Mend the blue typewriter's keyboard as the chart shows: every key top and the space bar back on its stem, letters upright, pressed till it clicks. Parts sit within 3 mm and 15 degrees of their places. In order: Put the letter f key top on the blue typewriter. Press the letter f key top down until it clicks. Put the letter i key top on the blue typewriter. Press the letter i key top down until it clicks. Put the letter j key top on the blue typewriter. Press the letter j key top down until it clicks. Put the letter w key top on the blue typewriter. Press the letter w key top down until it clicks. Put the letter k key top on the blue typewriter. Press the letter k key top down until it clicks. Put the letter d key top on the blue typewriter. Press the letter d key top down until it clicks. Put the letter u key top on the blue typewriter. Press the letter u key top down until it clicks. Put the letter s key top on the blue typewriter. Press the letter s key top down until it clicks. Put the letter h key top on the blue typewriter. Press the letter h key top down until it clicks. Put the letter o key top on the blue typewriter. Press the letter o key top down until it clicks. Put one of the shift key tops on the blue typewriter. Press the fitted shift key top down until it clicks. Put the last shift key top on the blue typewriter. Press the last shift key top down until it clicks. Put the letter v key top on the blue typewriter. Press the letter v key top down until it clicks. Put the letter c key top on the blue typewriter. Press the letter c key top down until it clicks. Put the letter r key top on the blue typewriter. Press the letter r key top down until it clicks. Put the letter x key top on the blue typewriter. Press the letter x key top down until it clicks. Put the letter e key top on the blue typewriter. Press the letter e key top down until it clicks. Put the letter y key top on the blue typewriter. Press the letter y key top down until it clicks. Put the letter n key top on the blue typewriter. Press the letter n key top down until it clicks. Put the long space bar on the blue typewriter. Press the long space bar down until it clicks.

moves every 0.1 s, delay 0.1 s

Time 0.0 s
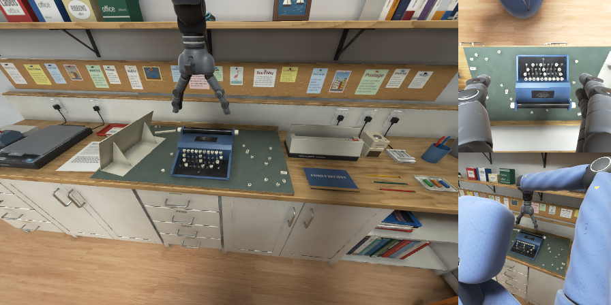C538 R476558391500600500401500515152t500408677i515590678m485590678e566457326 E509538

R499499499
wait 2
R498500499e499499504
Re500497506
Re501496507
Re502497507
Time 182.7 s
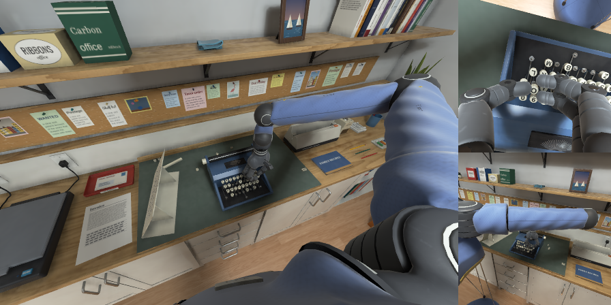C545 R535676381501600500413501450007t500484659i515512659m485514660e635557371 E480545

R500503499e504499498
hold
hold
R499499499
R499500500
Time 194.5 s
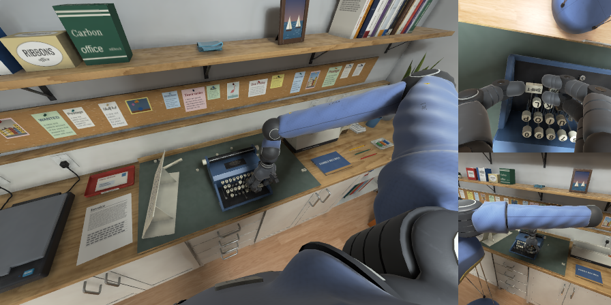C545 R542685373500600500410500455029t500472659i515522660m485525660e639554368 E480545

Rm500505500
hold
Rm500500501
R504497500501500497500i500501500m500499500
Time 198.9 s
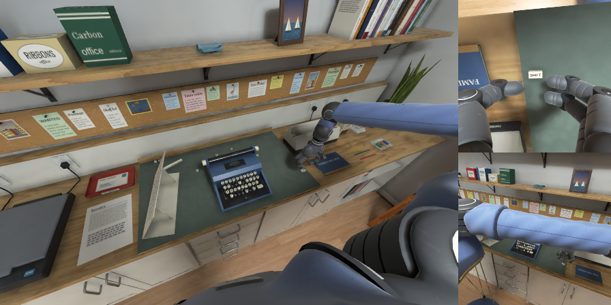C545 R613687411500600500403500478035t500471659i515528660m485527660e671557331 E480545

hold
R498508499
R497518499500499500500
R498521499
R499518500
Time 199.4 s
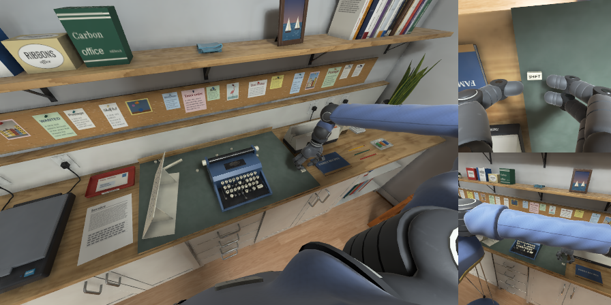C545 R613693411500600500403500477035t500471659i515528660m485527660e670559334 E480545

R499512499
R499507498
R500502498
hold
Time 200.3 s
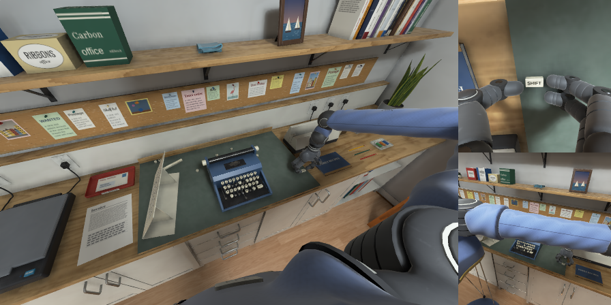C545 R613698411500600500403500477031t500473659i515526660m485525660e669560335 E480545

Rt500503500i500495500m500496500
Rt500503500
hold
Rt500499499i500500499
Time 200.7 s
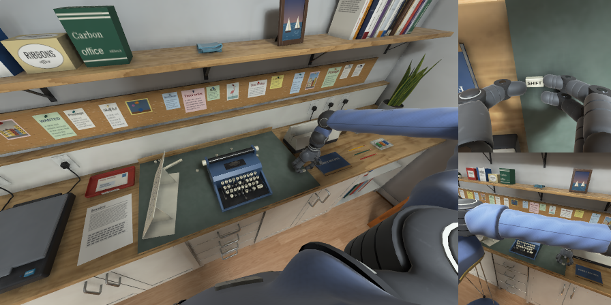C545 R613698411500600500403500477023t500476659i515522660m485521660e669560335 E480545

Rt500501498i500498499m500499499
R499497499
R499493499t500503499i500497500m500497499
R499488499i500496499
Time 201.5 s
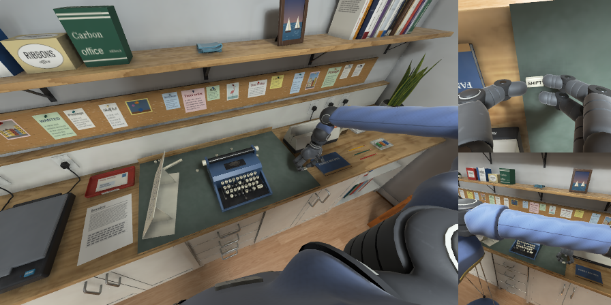C545 R613691411500600500403500477020t500477658i515521660m485517659e671558332 E480545

Rt500504499
Rt500503499
Ri500496499
R499498498t500502499m500501501
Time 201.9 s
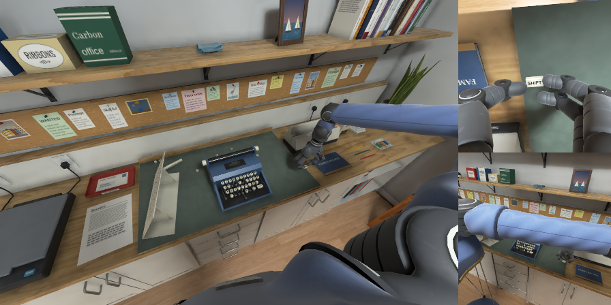C545 R613689411500600500403500477020t500477659i515521660m485516659e671558332 E480545

R492496495500495500500t500501499i500497499
R481494490500486500500
R466491483500475500500m500501500
R453489477500465500500
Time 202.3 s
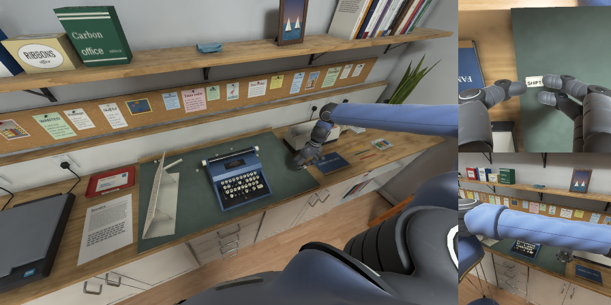C545 R607688409500600500407500464020t500476659i515521661m485517660e670558333 E480545

R445487474500459500500m500501500
R443487473500457500500t500501500
R444487473500457500500
R444487473500457500500
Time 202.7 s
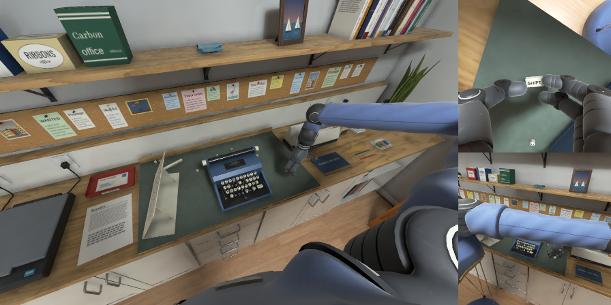C545 R585683398501600500443501418021t500476659i515521661m485517660e665558341 E480545

R444486473499457500500
R443486472499457500500
R444487473499457501500
R444488473499457501500
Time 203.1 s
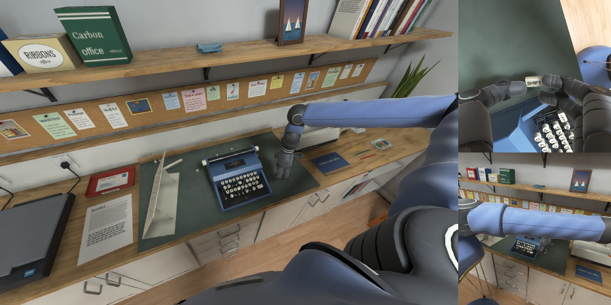C545 R562678387501600501502501400021t500476659i515521660m485518660e655558353 E480545

R443490473499457500500
R442494472500457500500
R442497472499456500500
R443499471499456500500
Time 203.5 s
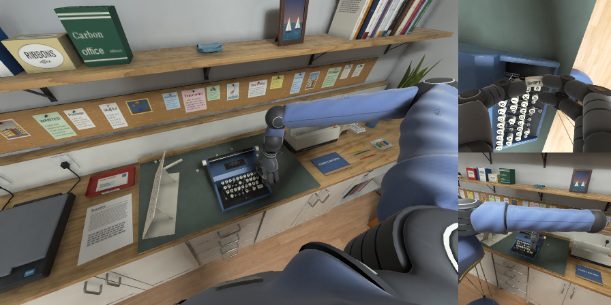C545 R539675376501600501561500421021t500476659i515521660m485518660e637559369 E480545

R443500472499457501500
R442502472500457501500
R445504473500458501500
R447505473499459500500
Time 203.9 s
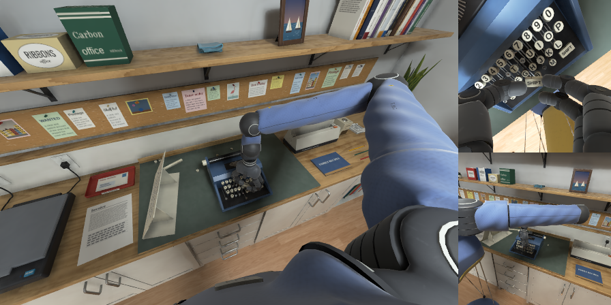C545 R515676365501600501596500473021t500476659i515521660m485518660e612562384 E480545

R454508477499465500500
R464514482500473501500e444467521
R478518489500483501500e461467514
R489516495501491501500
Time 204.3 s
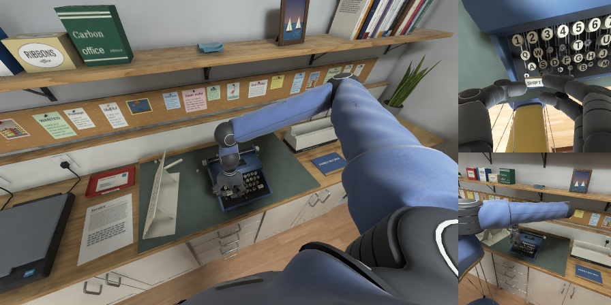C545 R499681356501600500598499518021t500476659i515521660m485518660e589556392 E480545

R497513497
R501506499
hold
hold
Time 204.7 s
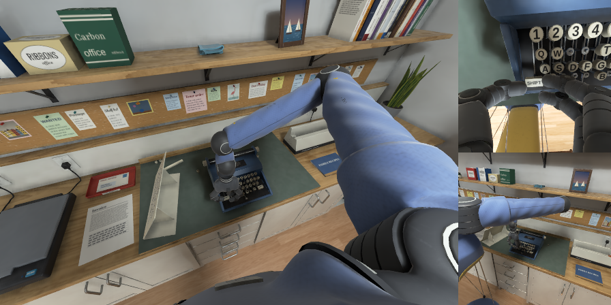C545 R497687355500600500597499523021t500476659i515521660m485518660e587559393 E480545

R499499498500500500500
hold
R499501499
R500502500
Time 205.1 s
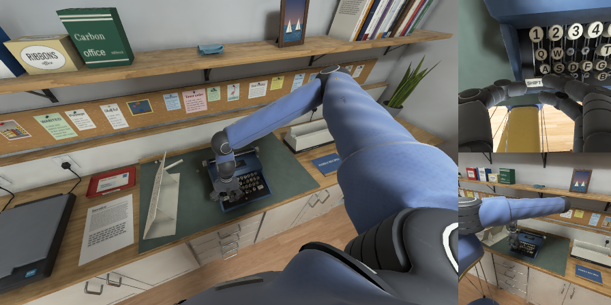C545 R497687355500600500597500523021t500476659i515521660m485518660e588560393 E480545

R500501499500499500500
hold
R499498499500500500500
hold
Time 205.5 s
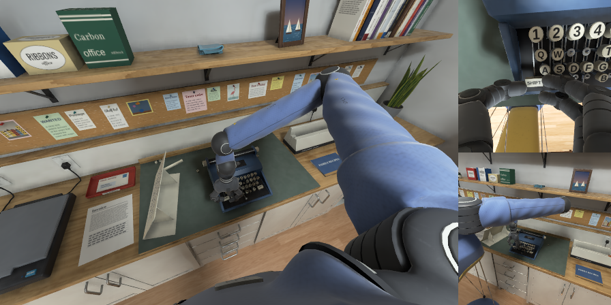C545 R497688355500600500597500524021t500476659i515521660m485518660e588560393 E480545

Rt500501500i500499500
Rt500499500i500499500
Rt500498500i500502500m500502500
Rt500497500i500503500m500503500
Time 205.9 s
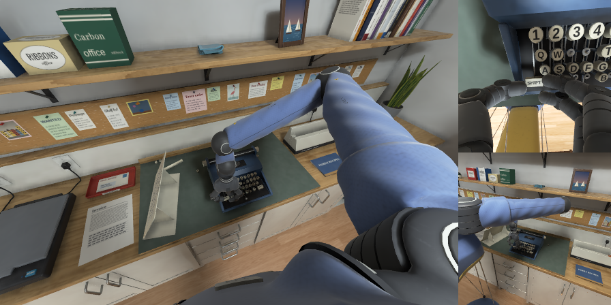C545 R497688356500600500597500524021t500476659i515521661m485518660e588560393 E480545

Rt500496500i500505500m500505500
Rt500495500i500506500m500508500
Rt500497499m500507500
Ri500504499
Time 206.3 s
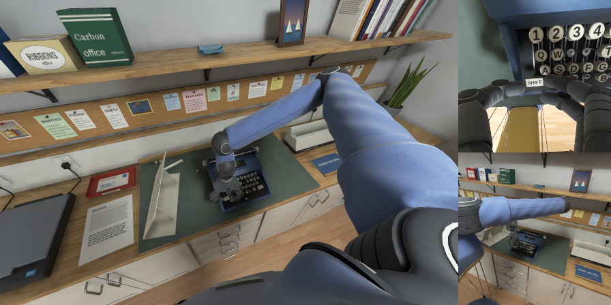C545 R497688356500600500597500524031t500471659i515526660m485524660e588560393 E480545

hold
Ri500501500m500501500
R495496496499500503500
R488492492498500508500i500499500
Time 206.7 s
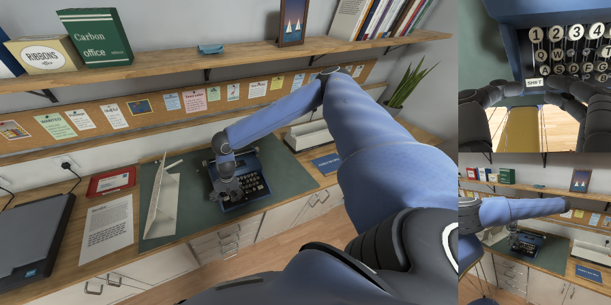C545 R497688356500600500597500524035t500470658i515528660m485527660e588560393 E480545

R486491490498500510500t500501500i500499500
R487494492498500508500
R491500494499500506500
R495507497
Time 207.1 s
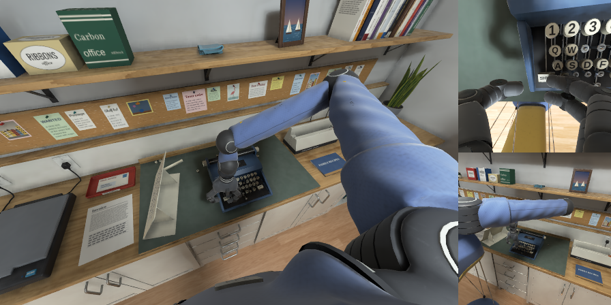C545 R491686353488599497596512523034t500471658i515528660m485527660e595562391 E480545

R499510498
R499507499
R499501498i500501502
R498494498i500502503
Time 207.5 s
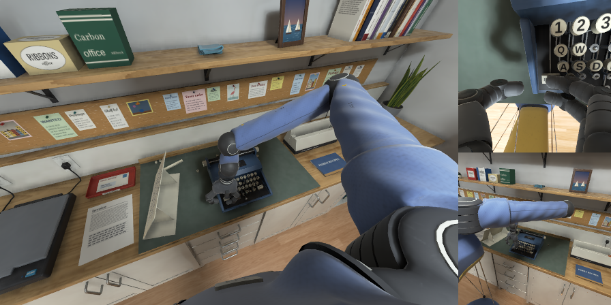C545 R491688352487599497596513523033t500471658i515526657m485527660e595564391 E480545

R499487500500500496500i500502503
R500481505502500489500
R502481513503500487500
R506486522i500499499
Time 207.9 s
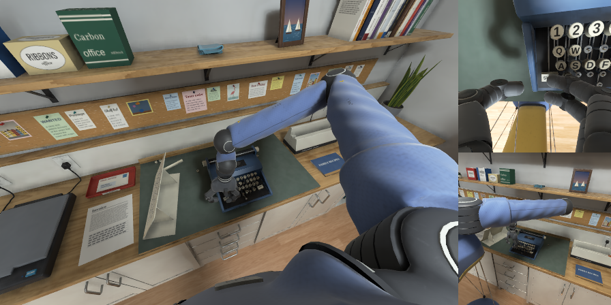C545 R491683354495600499597505524034t500471658i515528661m485527660e585557393 E480545

R510492525
R510495521
R506497512
Re501495499
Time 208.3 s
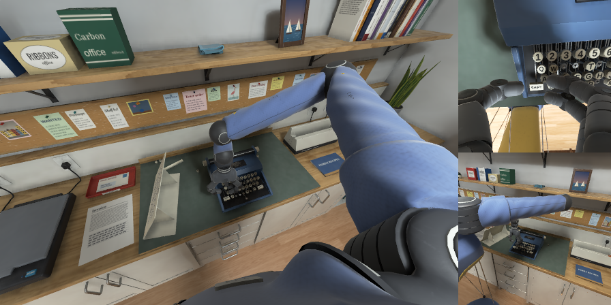C545 R495680363500600500597501523034t500471658i515528660m485527660e590555392 E480545

R498499500
hold
hold
R490491498t500505500i500495500m500495500
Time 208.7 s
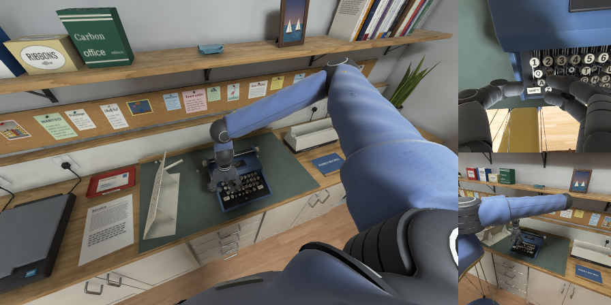C545 R495680364500600500597500523034t500471658i515528660m485527660e590553392 E480545

R477484498
R458482500
R445485503t500503500i500496500m500496500e448491510
R439485509
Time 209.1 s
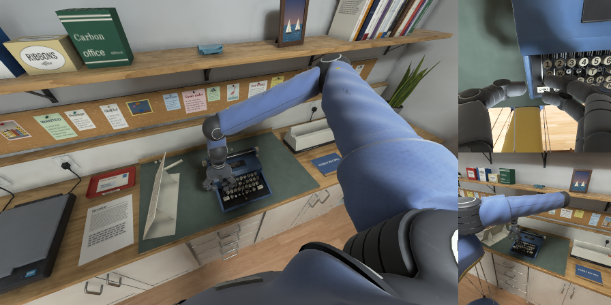C545 R483675364500600500597500523025t500476658i515523660m485523660e574550396 E480545

R440485517500498500500t500499500i500500501m500500501
R446485528500494500500t500500499i500499500m500499500
R454483538501489501500t500501500i500499500
R464485548501486501500t500501499m500498499e477487499
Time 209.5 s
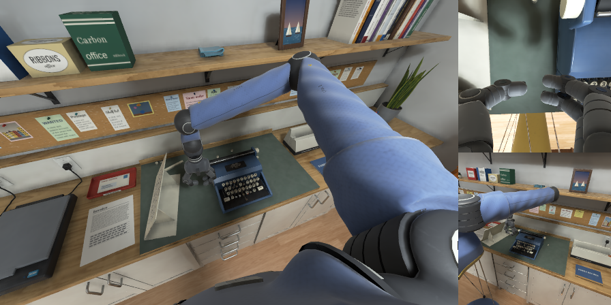C545 R460671374501600500596499529022t500476658i515521660m485521660e556548397 E480545

R475488554500485501500t500502501m500499500e481477497
R485489555500486501500t500501500i500499500m500498500e486471496
R492491551501488501500t500499500i500500501m500501500e491479498
R498503539501491500500t500501500i500499500m500501500
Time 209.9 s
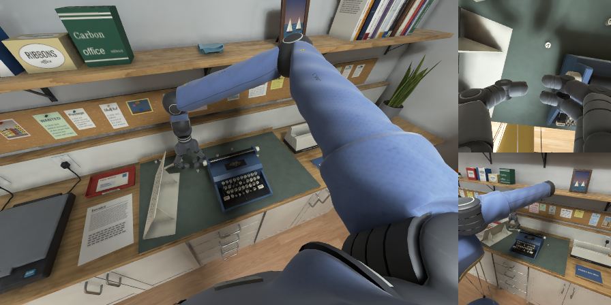C545 R450664396500600499588500548019t500478658i515520660m485519660e549535396 E480545

R501515528501494500500m500501500
R501528518501496501500
R501535511501497501500
R501540507501498500500e497534502
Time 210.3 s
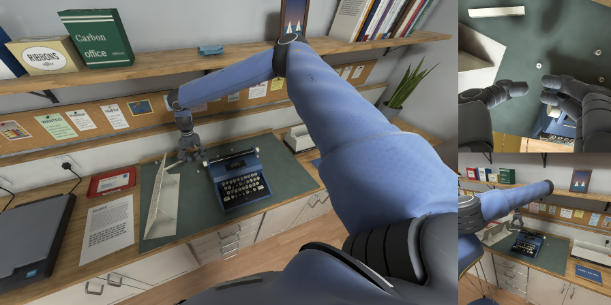C545 R450671407500600499583500555019t500479658i515520660m485520660e547540396 E480545

R501539506501498500500e496534502
R501531504
R500519503
R500512499
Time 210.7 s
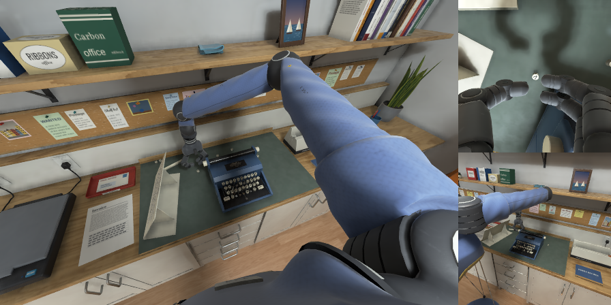C545 R450688411500600499582500558019t500479658i515520660m485520660e545553396 E480545

hold
hold
hold
R500496500493500495500
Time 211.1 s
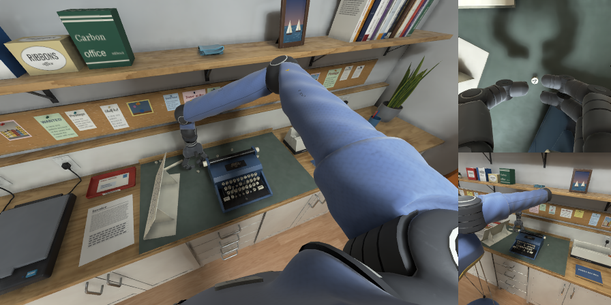C545 R450690411500600500582500558019t500479658i515520660m485520660e545553397 E480545

R500494501487500491500
R498497500490500493500
R499503499
R501503498
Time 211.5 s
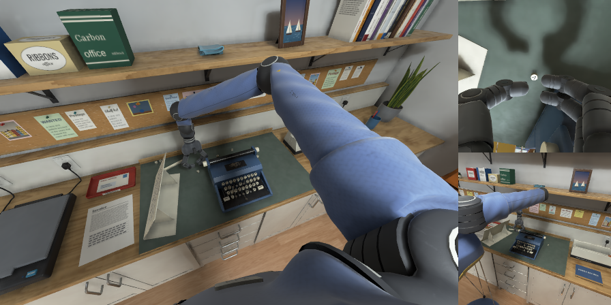C545 R451689411508599487582500557019t500479658i515520660m485520660e537554396 E480545

hold
hold
hold
R499509499
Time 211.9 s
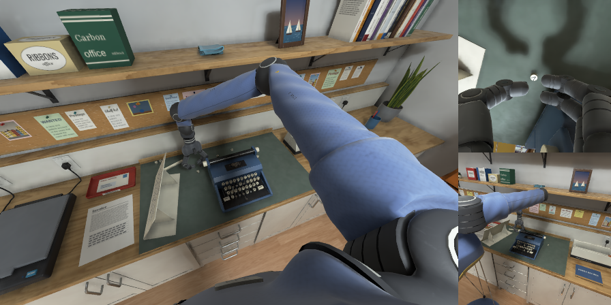C545 R451690411509599488582500557019t500479658i515520660m485520660e537554396 E480545

R499519499
R499523499
R499518499500499500500
R499512499
